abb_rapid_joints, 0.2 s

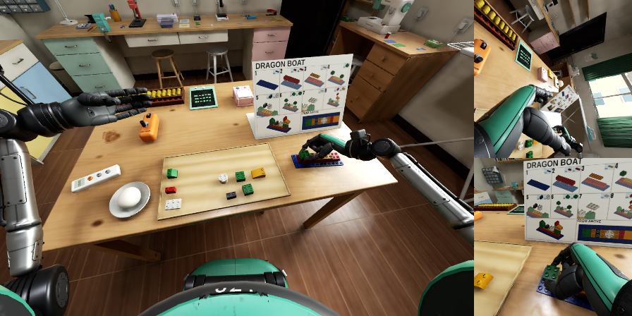R joints 8 54 -7 99 86 -47 9, 507 -276 49, -1 63 -78, 100 3 1, 13, tips 15 29 124, 15 68 125, 6 45 62, -10 43 56, -22 42 51. L joints 17 27 21 107 97 -76 60, 498 239 299, 0 -99 13, -93 5 37, 96, tips 15 12 123, 21 -106 124, 4 -106 125, -13 -107 122, -28 -104 102. Torso joints 229. Base. Head -2 44. Camera 142 -3 512, 61 -2 -79, -3 -100 0
T_ROB_R: MoveAbsJ [7.7,53.6,-6.6,99.1,86.1,-46.7,9.2], vmax, fine, tool0;
T_ROB_R: g_MoveTo 12.8;
T_ROB_R: Set_thumb [14.7,28.6,123.7];
T_ROB_R: Set_index [15.2,68.2,124.9];
T_ROB_R: Set_middle [6.3,44.6,62.5];
T_ROB_R: Set_ring [-10.5,43.4,55.6];
T_ROB_R: Set_little [-21.9,42.1,50.9];
T_ROB_L: MoveAbsJ [17.1,27.1,21.4,107.5,97.4,-76.1,59.6], vmax, fine, tool0;
T_ROB_L: g_MoveTo 96.0;
T_ROB_L: Set_thumb [15.0,12.0,123.1];
T_ROB_L: Set_index [21.1,-105.6,124.2];
T_ROB_L: Set_middle [4.0,-106.2,125.3];
T_ROB_L: Set_ring [-12.6,-106.9,121.5];
T_ROB_L: Set_little [-28.1,-104.4,102.2];
Set_torso [229.4];
Set_base [0.0,0.0,0.0];
Set_head [-1.9,44.4];

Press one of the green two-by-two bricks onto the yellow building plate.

T_ROB_R: MoveAbsJ [7.8,53.4,-6.8,98.7,86.0,-46.6,8.8], vmax, fine, tool0;
T_ROB_R: g_MoveTo 0.0;
T_ROB_R: Set_thumb [19.3,63.2,108.2];
T_ROB_R: Set_index [21.6,31.2,107.8];
T_ROB_R: Set_middle [6.3,44.6,62.4];
T_ROB_R: Set_ring [-10.7,43.7,55.3];
T_ROB_R: Set_little [-21.1,41.3,51.6];
